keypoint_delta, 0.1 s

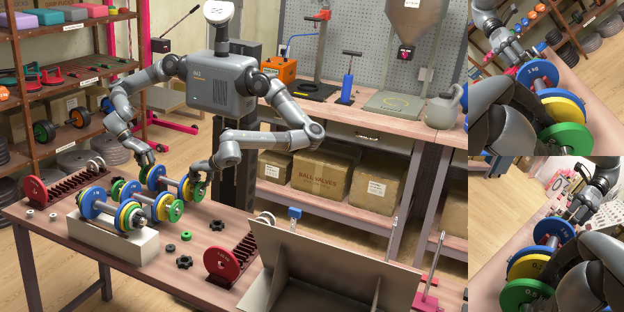R -316 859 1652, 18 98 -9, 87 -20 -45, 14, tips 17 30 122, 25 62 124, 6 58 123, -13 42 57. L -94 859 1530, -16 98 10, 86 18 -48, 17, tips 17 -28 123, 25 -62 125, 6 -59 123, -13 -41 59. Base. Camera 972, 2 43 90, 100 -5 0

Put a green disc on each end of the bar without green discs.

R500488500496501502504499498t500501500i500500500m500506501r500499500 L500488501505501497497500502t500498501i501499500m500490502r500501506 B500500500
